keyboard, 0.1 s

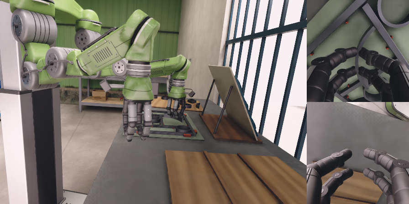R -35 188 476, 0 100 0, -31 0 95, 17, tips 18 -16 147, 18 17 147, -18 16 146, -18 -16 146. L 129 263 932, 0 100 0, -65 0 -76, 0, tips 18 7 145, 18 -7 146, -18 -7 145, -18 7 145. Base. Camera 314, 1 21 98, 100 -7 0

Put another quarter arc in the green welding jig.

R> x1 L> l1
